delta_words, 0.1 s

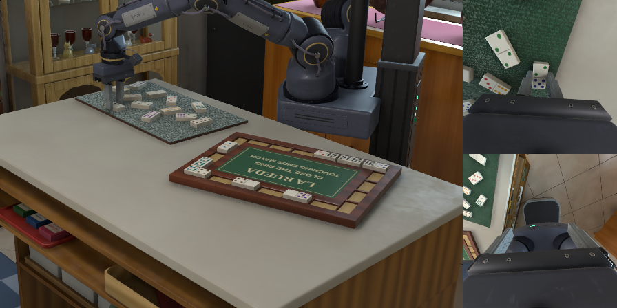R 64 397 2301, 0 100 0, 35 0 94, 110. L -311 688 2031, -1 100 0, -66 0 -75, 27. Base. Camera 713, 1 38 92, 100 -3 0

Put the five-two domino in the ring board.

R right 0 tipaway 0 L right 1 up 19 near 1 tipaway 0 close 12
